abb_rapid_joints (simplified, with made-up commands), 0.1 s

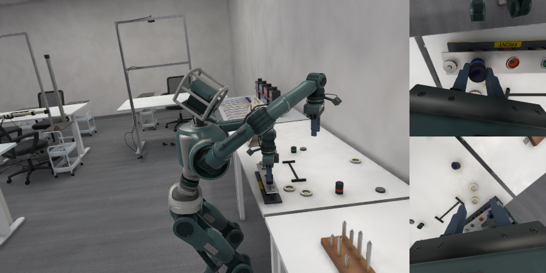R joints 137 31 -117 65 -54 106 65, 499 -245 328, 1 1 -100, -57 -82 -1, 49. L joints 96 -14 -84 84 -84 95 -100, 319 -161 99, 0 0 -100, 32 95 0, 32. Torso joints 320. Base. Camera 13 -1384 747, 2 95 -32, 99 -6 -11
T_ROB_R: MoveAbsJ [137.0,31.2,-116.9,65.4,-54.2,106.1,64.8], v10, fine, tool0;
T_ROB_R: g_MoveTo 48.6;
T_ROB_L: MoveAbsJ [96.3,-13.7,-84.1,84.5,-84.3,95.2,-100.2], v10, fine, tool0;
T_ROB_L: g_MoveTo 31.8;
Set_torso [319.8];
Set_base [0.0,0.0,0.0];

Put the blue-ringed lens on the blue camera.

T_ROB_L: MoveAbsJ [95.6,-13.7,-83.7,84.3,-84.8,95.8,-125.3], v30, fine, tool0;
T_ROB_L: g_MoveTo 27.5;
Set_base [-0.1,-0.1,0.0];
